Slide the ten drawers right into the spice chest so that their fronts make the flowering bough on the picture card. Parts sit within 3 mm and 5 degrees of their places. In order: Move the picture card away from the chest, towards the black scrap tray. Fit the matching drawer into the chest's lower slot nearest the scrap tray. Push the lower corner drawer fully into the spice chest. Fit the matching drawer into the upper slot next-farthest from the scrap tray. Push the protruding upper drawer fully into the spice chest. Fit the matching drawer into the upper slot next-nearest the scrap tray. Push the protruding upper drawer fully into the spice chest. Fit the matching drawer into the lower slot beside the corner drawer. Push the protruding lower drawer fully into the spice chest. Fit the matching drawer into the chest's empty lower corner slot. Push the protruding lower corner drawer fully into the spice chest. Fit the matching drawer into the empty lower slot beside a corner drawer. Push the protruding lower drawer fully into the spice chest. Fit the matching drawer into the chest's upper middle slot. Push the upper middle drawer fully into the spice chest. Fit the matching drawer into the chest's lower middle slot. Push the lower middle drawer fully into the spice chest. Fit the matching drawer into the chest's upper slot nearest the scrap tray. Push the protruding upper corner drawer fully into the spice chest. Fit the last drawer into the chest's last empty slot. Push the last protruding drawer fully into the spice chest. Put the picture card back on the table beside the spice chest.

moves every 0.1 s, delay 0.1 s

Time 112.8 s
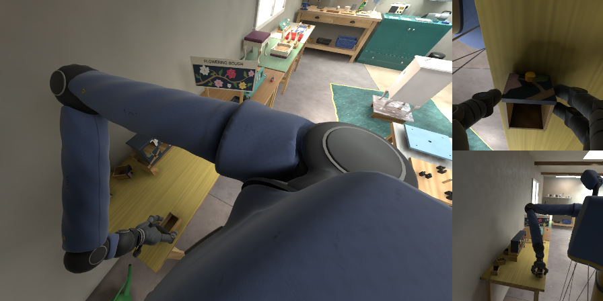C553 R424705285520592534413500550077t500449677i515549678m485549678e409554336

Rt500505500i500495500m500495500
Rt500502500i500499500m500498500
Rt500508499i500495499m500494499
Rt500514498i500490499m500490499
Rt500516497i500488498m500488498
hold
R500493499t500516497i500487498m500486498
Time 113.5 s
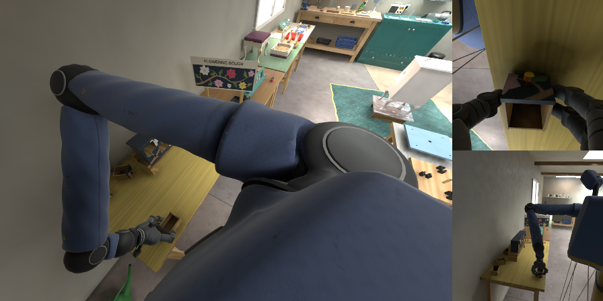C553 R424705285520592534413500550065t500456677i515543678m485544678e409554336

R500485499m500487498
R501476499t500515497
R501470499i500488498
R500473498m500488498
